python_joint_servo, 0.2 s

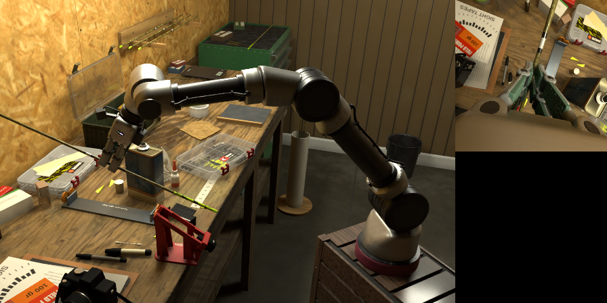R joints 19 35 61 -11 58 25, 951 -428 246, 36 -29 -89, -64 -77 -1, 6. Camera 1215 691 852, -42 -78 -46, -88 47 2
arm.servo_j([0.328, 0.616, 1.060, -0.185, 1.018, 0.433])
arm.gripper.move(0.006)

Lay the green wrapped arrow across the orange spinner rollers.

arm.servo_j([0.389, 0.681, 0.999, -0.107, 1.160, 0.378])
arm.gripper.move(0.000)
